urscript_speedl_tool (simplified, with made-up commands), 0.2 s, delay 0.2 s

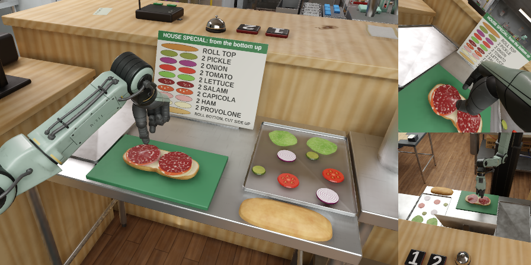R -123 489 745, 0 100 0, 22 0 98, 19, tips 20 29 149, 20 83 150, 8 52 89, -13 48 80. Base. Camera 609, 2 54 84, 100 -4 0

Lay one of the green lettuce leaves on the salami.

speedl(in_tool([0.000, 0.000, 0.000, 0.00, 0.00, 0.00]), a=5)
rq_move(213)
set_thumb([0.000, 0.000, 0.000])
set_index([0.000, 0.000, 0.000])
set_middle([0.000, 0.000, 0.000])
set_ring([0.000, 0.000, 0.000])
set_base([0.000, 0.000, -0.15])
